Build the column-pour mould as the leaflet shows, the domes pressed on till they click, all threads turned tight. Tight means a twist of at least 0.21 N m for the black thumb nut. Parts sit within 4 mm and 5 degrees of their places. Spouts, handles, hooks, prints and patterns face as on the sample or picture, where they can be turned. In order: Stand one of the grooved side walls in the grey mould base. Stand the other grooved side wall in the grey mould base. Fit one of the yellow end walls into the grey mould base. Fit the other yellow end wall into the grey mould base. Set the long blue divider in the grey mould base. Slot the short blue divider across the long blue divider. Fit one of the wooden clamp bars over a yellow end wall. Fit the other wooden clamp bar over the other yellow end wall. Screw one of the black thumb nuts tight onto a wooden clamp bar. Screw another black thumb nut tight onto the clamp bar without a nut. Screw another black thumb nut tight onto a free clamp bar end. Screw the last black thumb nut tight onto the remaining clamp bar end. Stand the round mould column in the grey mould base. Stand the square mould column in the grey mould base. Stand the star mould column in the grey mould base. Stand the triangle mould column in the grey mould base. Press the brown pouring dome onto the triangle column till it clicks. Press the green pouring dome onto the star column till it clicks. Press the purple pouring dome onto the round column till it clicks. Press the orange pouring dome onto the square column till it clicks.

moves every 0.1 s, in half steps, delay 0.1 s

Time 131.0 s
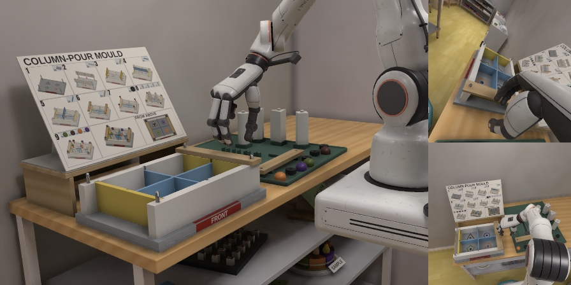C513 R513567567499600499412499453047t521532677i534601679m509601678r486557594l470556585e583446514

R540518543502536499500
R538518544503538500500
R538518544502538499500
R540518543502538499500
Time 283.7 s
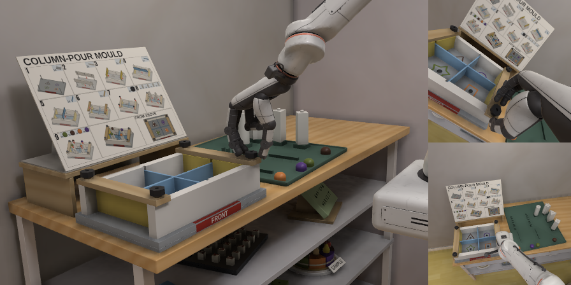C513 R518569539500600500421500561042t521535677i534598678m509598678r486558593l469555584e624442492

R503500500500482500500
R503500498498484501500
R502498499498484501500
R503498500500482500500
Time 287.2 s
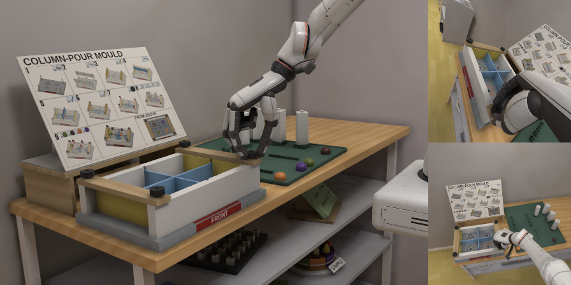C513 R519569539500600500400500502020t521547676i534588677m508588677r486558588l470557579e619442495

R500498500500534500500r499501496l500501497
Rr499501496l500501497
hold
Rr500501496l500501497
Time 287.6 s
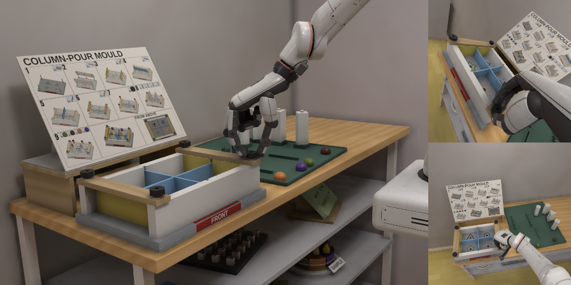C513 R519569539500600499401500517020t519547676i535588677m509588677r486558583l469558575e621442493

Rt507533488i496484495m499485494
Rt503516495i498492498m499493497r500500499l500500499
Rt500499500i501500500m500499500r500499502l500499502
Ri500501500m500501500
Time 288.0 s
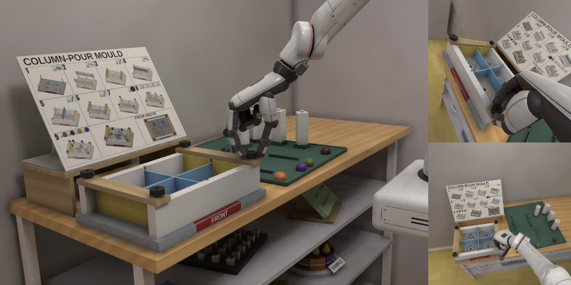C513 R519569539500600500401500517021t519546676i535588678m509588677r486558582l469558574e621442493

Rt500499500i500502500m501502500
Rt500499500i500503500m500503500
Rt500498500i500503500m500504500
Rt501490500i499510500m500510500r500499503l501499503
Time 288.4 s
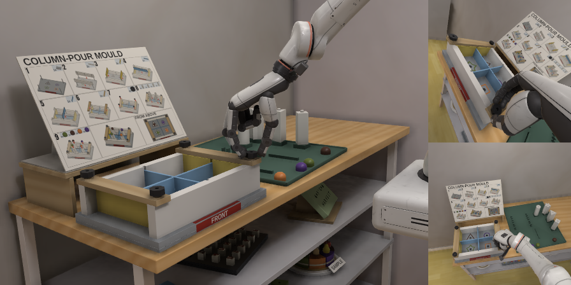C513 R519569539500600500401500517027t519543676i535591678m509591677r486558583l469558575e621442493

Rt502490500i499507500m500507500l501498506
Rt502493500r500501506
Ri499500500m500500501r500501505l501499506
R503500500500488500500t501501500r500500506l501500503
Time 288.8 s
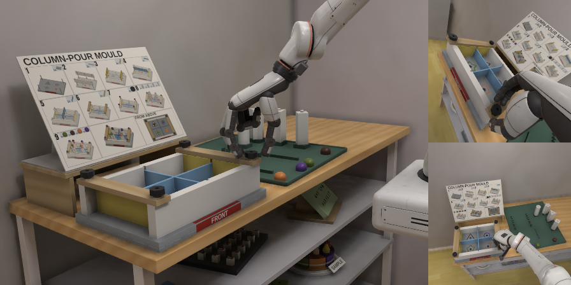C513 R519569539500600500401500517043t521534676i534598678m509598677r486558589l470556582e621442493

R503500500500468500500r500500503l501500503
R501498502501458502500r500500503l500500501
R501498502501470502500r500500502
hold
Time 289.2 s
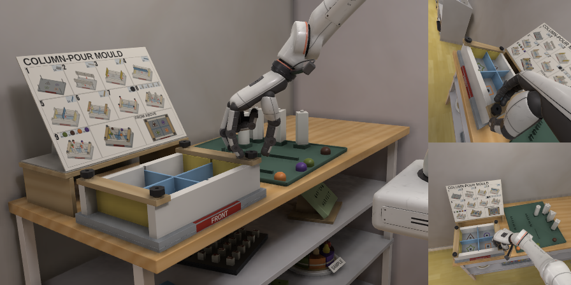C513 R519569539500600501400500493042t521535676i534598678m509598678r486557593l470555584e618443496

hold
hold
hold
R502500499499474498500
R500500497499448498500
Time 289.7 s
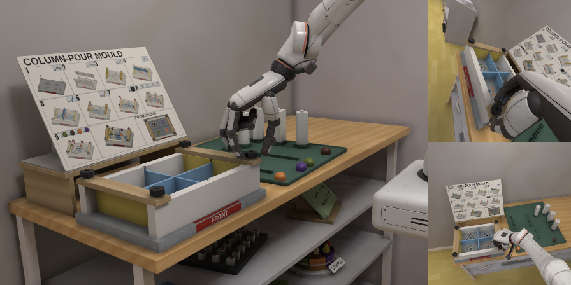C513 R519569539500600501400500491042t521535676i534598678m509598678r486557594l470555584e616443498

R500500500500438500500
R501498502498438501500
R501498502497440500500
R501500502499440498500
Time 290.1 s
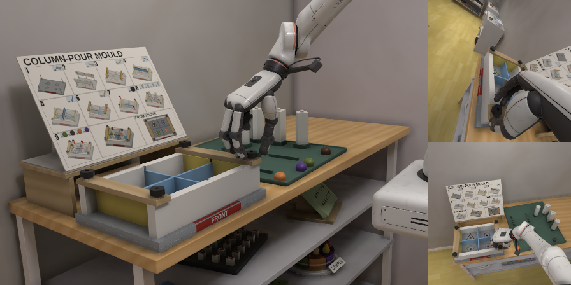C513 R519569539499600501415500448042t521535676i534598678m509598678r486557594l470555584e607445506

R502500499499438498500
R502500499499438498500
R501500502499438498500
R501500502499442498500
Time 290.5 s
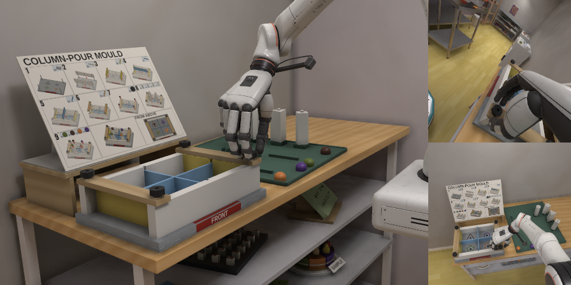C513 R519569539499600501447500415042t521535676i534598678m509598678r486557594l470555584e597449514

R502500499499466498500
R502498499499488498500
hold
hold
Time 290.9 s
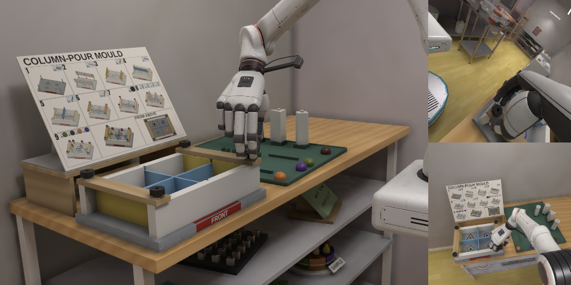C513 R518569539500600500466500406042t521535676i534598678m509598678r486557594l470555584e594451516

Rt500502500i500498500m500497500
Rt500505500i500496500m500494500
hold
Rt500504500i500496500m500494500
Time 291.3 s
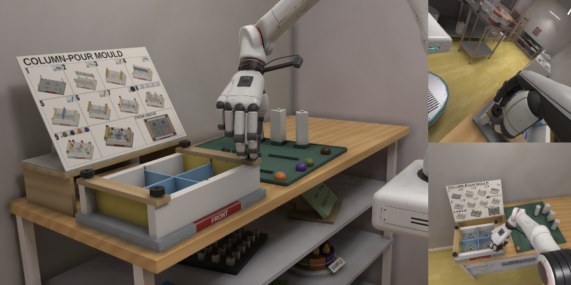C513 R518569539500600500466500406034t522539676i534594678m509593678r486557594l470555584e594451516

Rt500504500i500496500m500494500
Ri500496500m500494500
Rt500504500i500496500m500499499
Rt500499500i500496500m500500499
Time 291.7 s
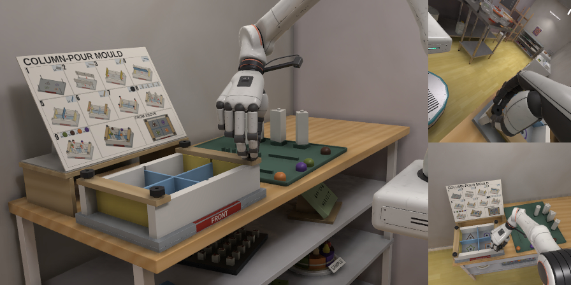C513 R518569539500600500466500406026t522542677i534590678m509589679r486557594l470555584e594451516

R503500500i500496500
Rt500501500i500501500m500499500
Rt501515496i499495498m499493497r500500498l501500499
Rt502526492i498490496m499488495r500500496l501501496
R503498500500504500500t502522493
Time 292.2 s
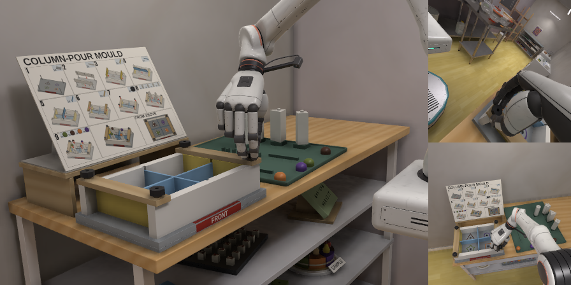C513 R519569539500600500466500406023t522544676i534588677m509589678r486557593l470555584e594451516

R502498499500528500500t502524492i498489496m500488495r500500496l501501496
R502496499500552500500t503527491i498487496m500486494r500500496l501501496
R502496499501564502500t503531489i498486495m499485494r500500496
R502496499501566502500t504534487i497484495m499483493r499501496l500501497
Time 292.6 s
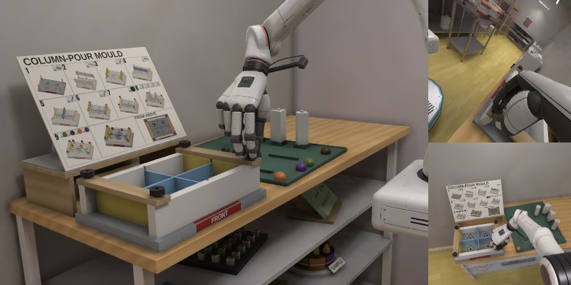C513 R519569539501600499443500418021t521545676i534587677m509588677r486557587l471557578e600448512

R503496500501566502500r499501496l500500497
R503496500501564502500r499501496l500501497
R503496500501564502500r500501496l500501497
R501496502501566502500
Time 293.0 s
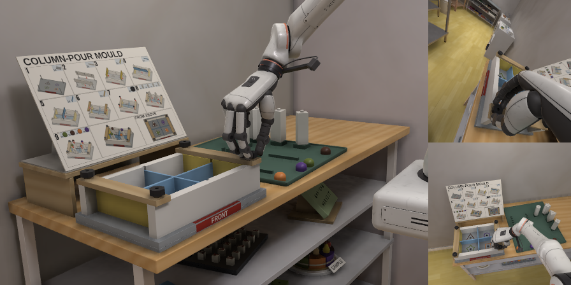C513 R519569538501600499411500455021t521546676i533587677m509588677r486558583l470558575e610444503

R501496502503566500500r500502498l500501498
R501496502504562502500
R502496503504540502500
R501496504t508534487m499482492r499502499
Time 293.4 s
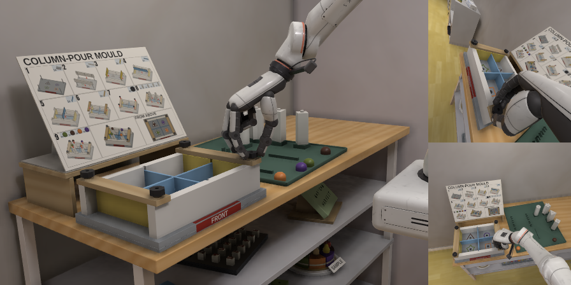C513 R519569538500600499400500499021t518546676i533587677m509589678r486560580l469559573e619442495

hold
hold
Rt505517495i499492497m500490496r500500499
Rt499500500i500499500m500499500r500499500
Rt500499500i500501500m500501500
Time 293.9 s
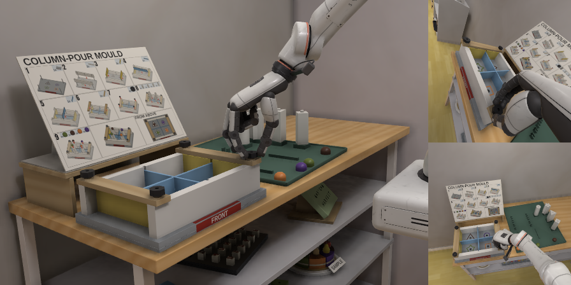C513 R519569538500600500400500501022t518545676i534587677m509589678r486561580l469559572e619442495

Rt500499500i499502500m500502500
R502498503500500500500t500499500i499502500m500502500
Rt500498500i499502500m500503500
Rt501491500i500508500m500508500r500500504l501498505
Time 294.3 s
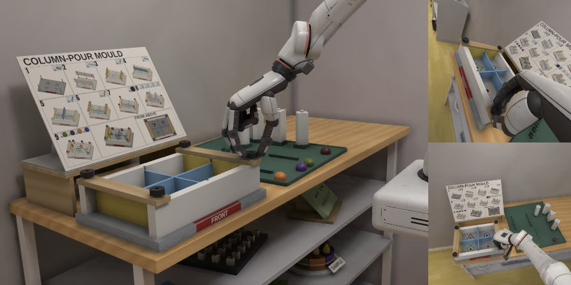C513 R519569539500600500400500502027t518543676i533590678m509592678r486560580l469559572e619442495

Rt502492500i500510500m500507500r500498505l500498504
Rt503494500i500507500r501496507l501497508
Ri500502500m500501500r500498508
R502500499500486500500i500499500l501500505
